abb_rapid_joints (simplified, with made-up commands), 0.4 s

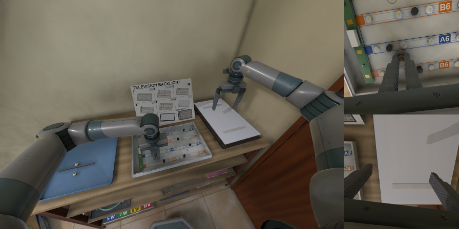R joints 85 52 -75 85 -94 100 -148, 661 -415 174, 0 0 -100, 0 -100 0, 128. L joints 71 22 -86 117 72 -95 101, 470 30 20, 0 0 -100, 12 -99 0, 13. Torso joints 678. Base. Camera 140 -13 611, 75 -10 -66, -14 -99 0
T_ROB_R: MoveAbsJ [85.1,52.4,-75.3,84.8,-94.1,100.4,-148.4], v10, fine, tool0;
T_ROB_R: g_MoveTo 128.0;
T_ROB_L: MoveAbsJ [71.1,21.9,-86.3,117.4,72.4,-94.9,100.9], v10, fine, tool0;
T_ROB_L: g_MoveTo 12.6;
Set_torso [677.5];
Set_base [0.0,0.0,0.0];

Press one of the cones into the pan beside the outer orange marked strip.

T_ROB_R: MoveAbsJ [85.1,52.4,-75.3,84.7,-94.1,100.4,-148.4], v10, fine, tool0;
T_ROB_L: MoveAbsJ [72.1,21.9,-87.0,117.4,73.3,-94.3,101.2], v10, fine, tool0;
T_ROB_L: g_MoveTo 22.6;
Set_base [-0.1,0.1,0.0];
